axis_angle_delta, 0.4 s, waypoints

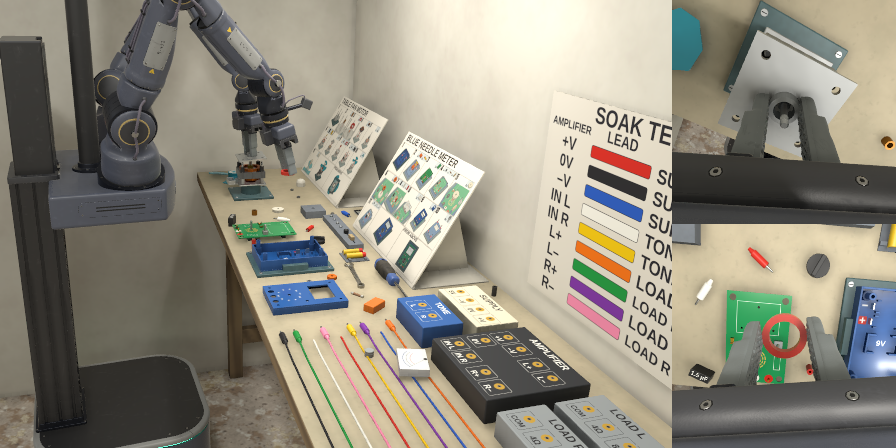R 438 -230 193, 27 3 -96, 10 -100 0, 35. L 444 176 138, 8 2 -100, 31 -95 0, 23. Base. Camera -75 -1843 646, 35 87 -34, 93 -36 3

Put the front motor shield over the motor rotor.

right position: 0.0 0.0 0.0; gripper: 0.1
left position: 0.0 0.0 -0.9; rotation: -0.30 0.95 -0.01 4.8; gripper: 0.0
base: 0.0 0.0 0.0
